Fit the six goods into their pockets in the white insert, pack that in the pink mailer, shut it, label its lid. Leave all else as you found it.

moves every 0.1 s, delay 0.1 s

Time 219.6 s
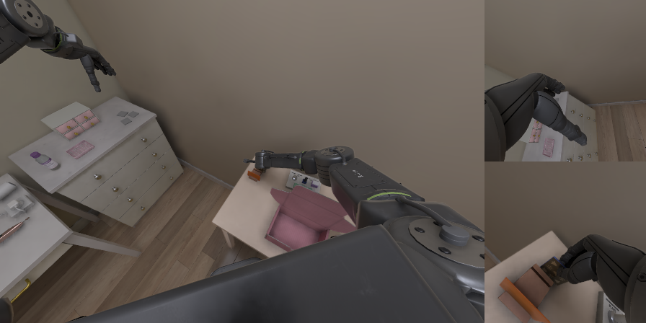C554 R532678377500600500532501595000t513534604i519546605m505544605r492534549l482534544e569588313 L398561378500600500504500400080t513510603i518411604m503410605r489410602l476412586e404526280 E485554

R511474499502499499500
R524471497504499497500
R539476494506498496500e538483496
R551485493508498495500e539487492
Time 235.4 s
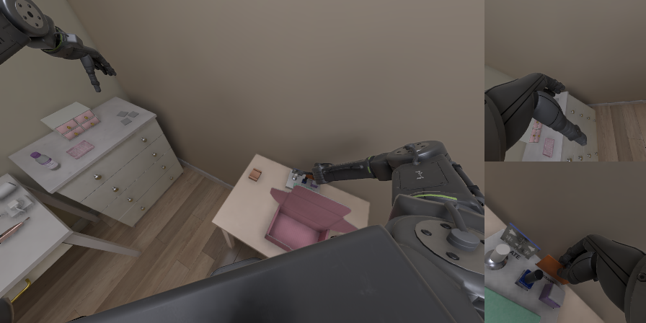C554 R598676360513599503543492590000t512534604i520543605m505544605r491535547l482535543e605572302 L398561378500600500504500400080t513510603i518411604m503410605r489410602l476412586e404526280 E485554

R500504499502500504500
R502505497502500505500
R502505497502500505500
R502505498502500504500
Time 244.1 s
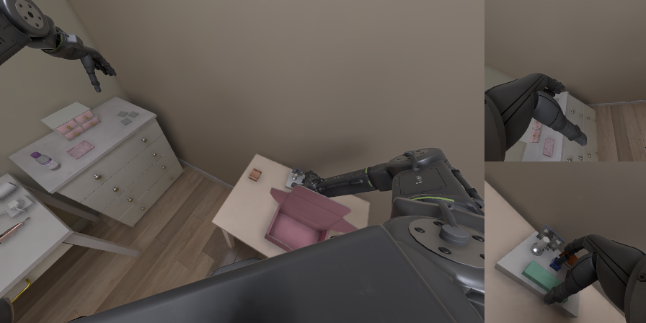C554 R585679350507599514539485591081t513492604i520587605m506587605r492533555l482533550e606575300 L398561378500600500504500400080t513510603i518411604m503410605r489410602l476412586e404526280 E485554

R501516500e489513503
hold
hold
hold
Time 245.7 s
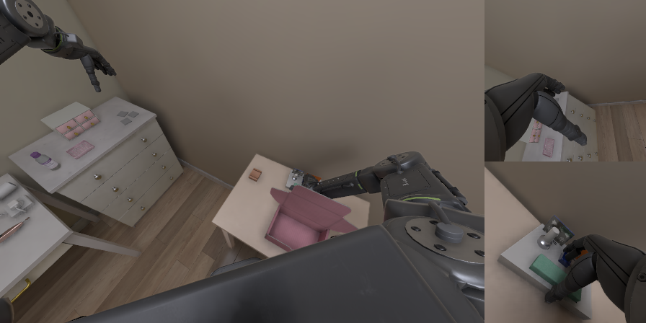C554 R585685350507599514539485591072t512495605i520581606m505578605r492533555l482533549e602580301 L398561378500600500504500400080t513510603i518411604m503410605r489410602l476412586e404526280 E485554

Rt501526502i500491501m500484498l501501498
Rt500525501i500491500m500483498r500500498
Rr500500498l500500498
Rr500500498l500500498
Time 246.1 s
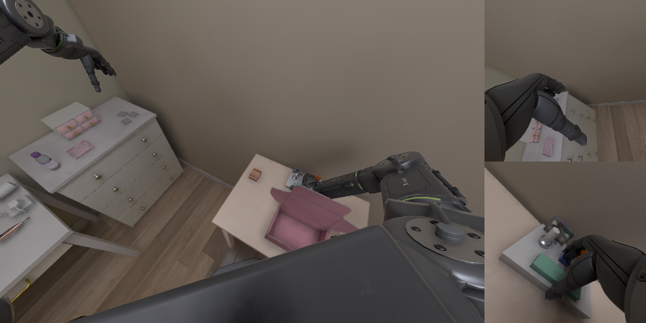C554 R585685350507599514539484591068t513497605i520578606m505578605r492533552l482534546e602580301 L398561378500600500504500400080t513510603i518411604m503410605r489410602l476412586e405526280 E485554

R500499499r500500498
Rr500500498l500500498
Rr500501498l500501498
R500500499
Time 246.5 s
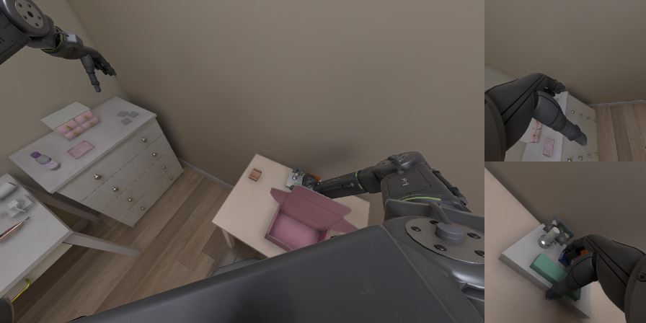C554 R585685350507599514539484591068t513497605i520578606m505578605r492533549l482534544e602580301 L398561378500600500504500400080t513510603i518411604m503410605r489410602l476412586e404526280 E485554

Rr500501499
R500499499t499524501r500501499
R500496499
R500492499r500501499
R500487500r500501499
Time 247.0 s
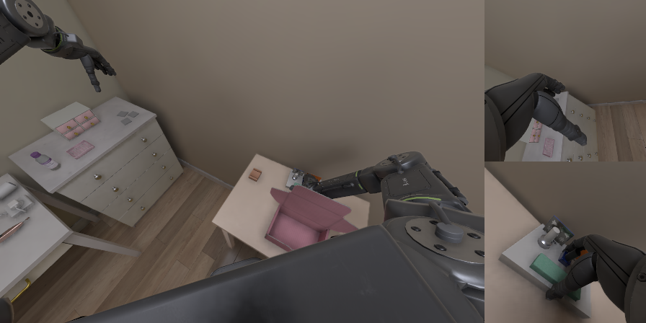C554 R585685350507599514539484591068t513497605i520578606m505577605r492535547l482535543e603579301 L398561378500600500504500400080t513510603i518411604m503410605r489410602l476412586e404526280 E485554

R500485501i500493501
Rr499501500
hold
hold
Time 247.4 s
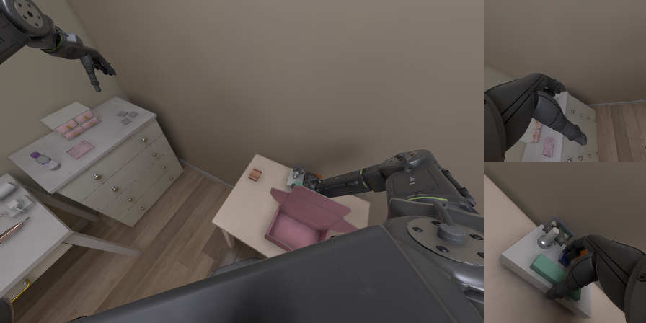C554 R585681350507599514539485591068t512497605i520578606m505577605r492536547l482535543e605577300 L398561378500600500504500400080t513510603i518411604m503410605r489410602l476412586e404526280 E485554

Rm499484498
R500498499
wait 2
Rt501524501
hold
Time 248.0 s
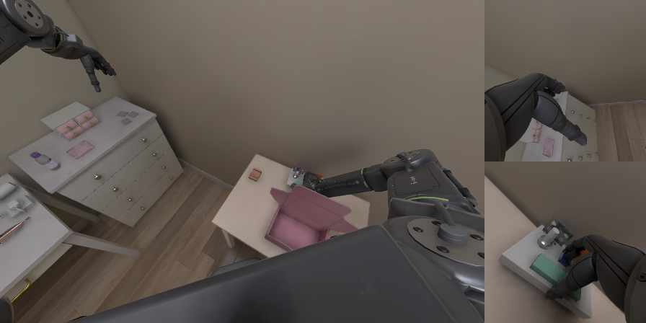C554 R585681350507599514539485591068t512497605i520578606m505577605r491536547l482535543e605577300 L398561378500600500504500400080t513510603i518411604m503410605r489410602l476412586e404526280 E485554

hold
hold
hold
Rt500524502
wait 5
Rt499524502
hold
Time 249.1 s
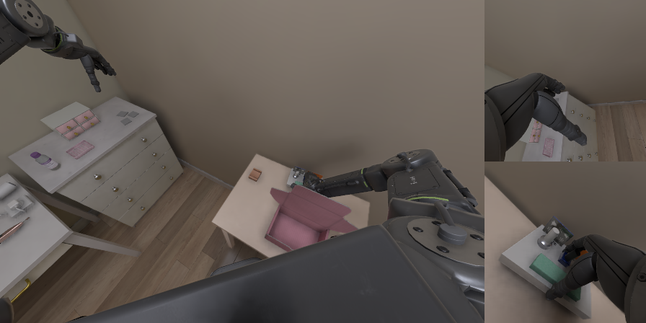C554 R585681350507599514539485591068t513497605i520578606m505577605r491536547l482535543e605577300 L398561378500600500504500400080t513510603i518411604m503410605r489410602l476412586e404526280 E485554

hold
hold
Rt500524502
hold
Rm500484499
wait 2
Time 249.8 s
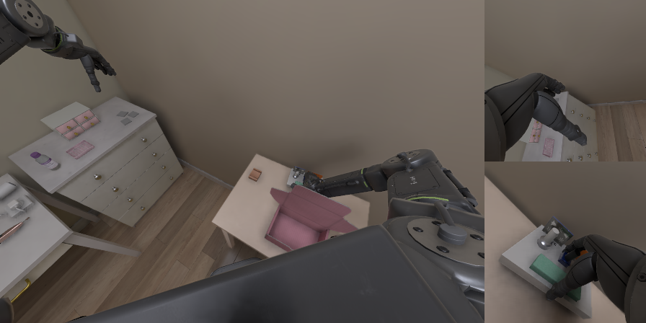C554 R585681350507599514539485591068t512497605i520578606m505577605r491536547l482535543e605577300 L398561378500600500504500400080t513510603i518411604m503410605r489410602l476412586e404526280 E485554

hold
Rt501524502
hold
hold
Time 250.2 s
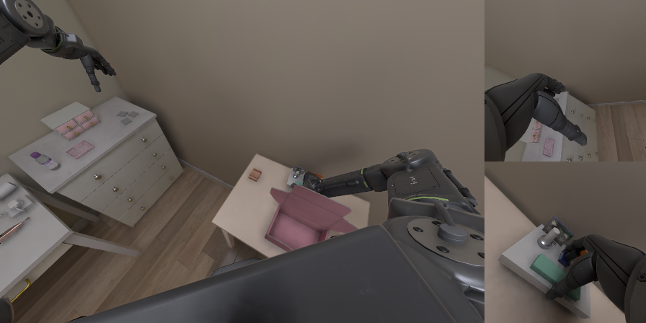C554 R585681350507599514539485591068t512497605i520578606m505577606r491536547l482535543e605577300 L398561378500600500504500400080t513510603i518411604m503410605r489410602l476412586e404526280 E485554

R493487503499501501500 L501507492501497496500
R484476508497503502500 L503515485501494491500
R470470517494506504500 L504524478502491486500
R456471524492508505500e483488522 L505529473502489483500
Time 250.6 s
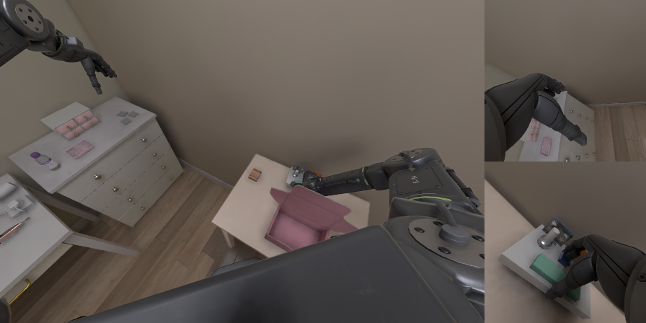C554 R582677352505599511541487590068t513497605i520578606m505577606r491536547l482535543e605574301 L398564375506600501508500400080t513510603i518411604m503410605r489410602l476412586e399527275 E485554

R445475527491508505500e472492528 L506533470502488481500
R439479525491506505500e467495529 L506534469502487480500
R436482515493501504500e467499525 L507535469502487479500
R435483505495495503500t500523502e470499521 L508534469502487479500
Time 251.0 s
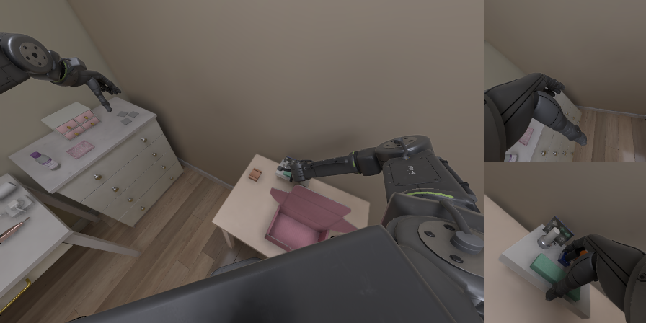C554 R568670360501600502549498587068t513497605i520578606m505577606r491536547l482535543e599572308 L401574368523597505520500402080t513510603i518411604m503410605r489410602l476412586e391531267 E485554

R434483493498488502500e474499517 L508533469502488479500
R435483485501484501500e476500514 L508533469502488479500
R436485478503480500500e478502511 L508533469502488480500
R438486474504478499500e477503510 L508533469501487480500
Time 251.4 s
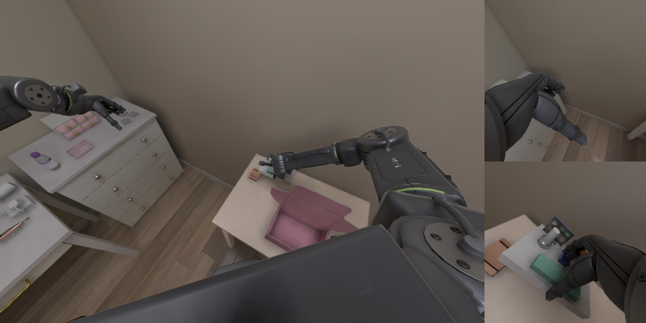C554 R543664359498600498537502593068t513497605i520578606m505577606r491536547l482535543e588571315 L404586357547587513536495407080t513510603i518411604m503410605r489410602l476412586e382538253 E485554

R440488471504477499500e477504509 L509533470501487480500
R443489468504477500500e477503509 L509533470501487479500
R445490466504477500500 L509532470501487479500
R447491464504477500500 L508531470501487480500
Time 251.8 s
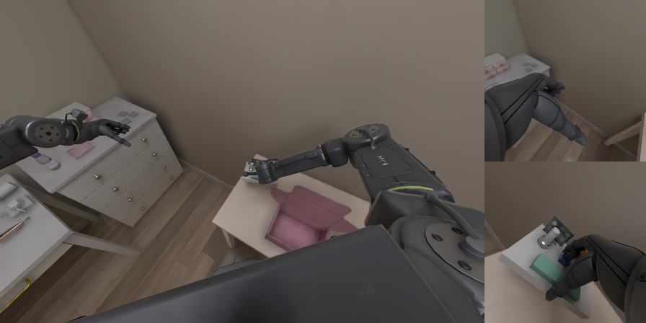C554 R525661351500600502515498599068t513497605i520578606m505577606r491536547l482535543e583572317 L407596349561576522546488412080t513510603i518411604m503410605r489410602l476412586e379542247 E485554

R449492463504477501500e475506506 L508530471500487480500
R450493461504477501500e474507505 L509530471500487480500
R451493460504476502500e472506505 L510529472499487480500
R452494459504476502500e471507504 L510529472499487480500
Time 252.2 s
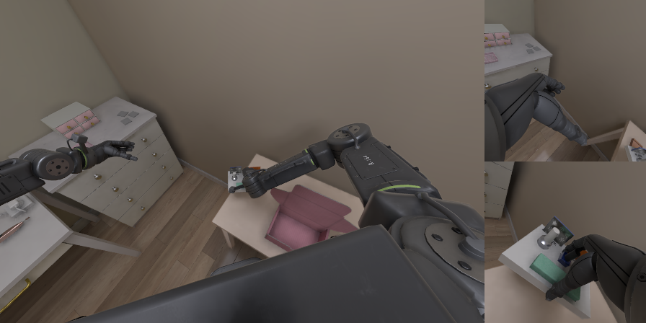C554 R508658340498600507489493599068t513497605i520578606m505577606r491536547l482535543e575575320 L410606340573560532555477420080t513510603i518411604m503410605r489410602l476412586e377547239 E485554

R453495459504476502500e470507503 L510528473498487480500
R455496457503477502500e469507502 L510528473498488481500
R455496457503477502500e468508500 L509524476498489484500
R456496457503477502500e467507499 L506518481499491487500
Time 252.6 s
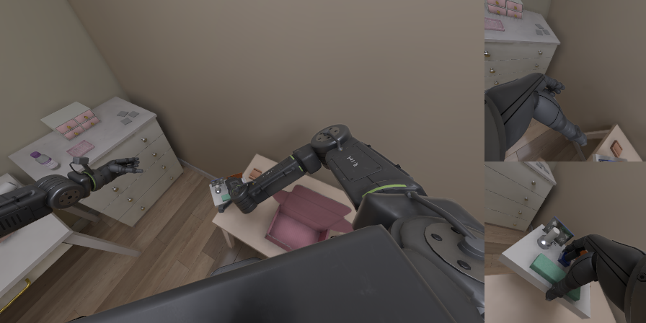C554 R491657326495599510462489592068t513497605i520578606m505577606r491536547l482535543e565577321 L413615332579543543559462429080t513510603i518411604m503410605r489410602l476412586e377553232 E485554

R456496457503476502500e466506498 L504511488500494492500
R458497458503477502500e466505498 L503505493500497496500
R463497464503480502500
R471497472502484502500e480508495
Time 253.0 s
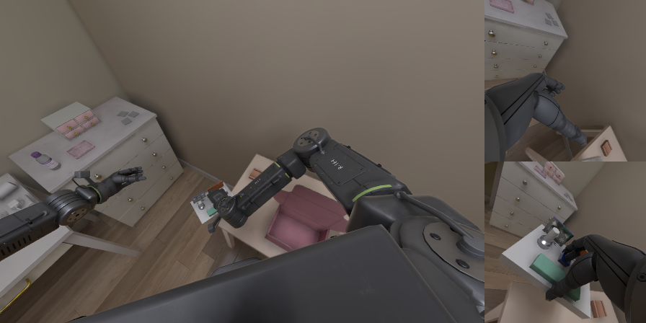C554 R476656313490599512439485578068t513497605i520578606m505577606r491536547l482535543e553580321 L414620328580535549560455434080t513510603i518411604m503410605r489410602l476412586e377560227 E485554

R483497482
R493498491501495501500
hold
hold
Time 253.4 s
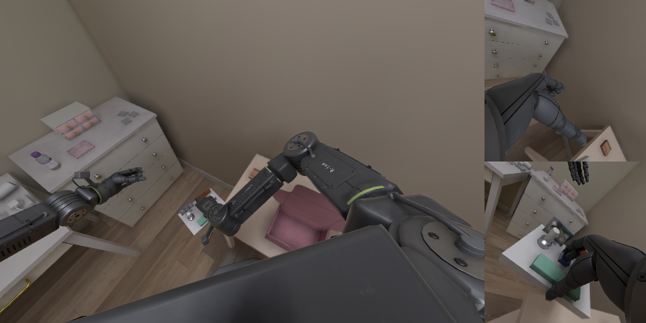C554 R468656305487599512429483569068t513497605i520578606m505577606r491536547l482535543e548582319 L414620328580534549560454434080t513510603i518411604m503410605r489410602l476412586e377560227 E485554

hold
hold
R501498499
L503500499
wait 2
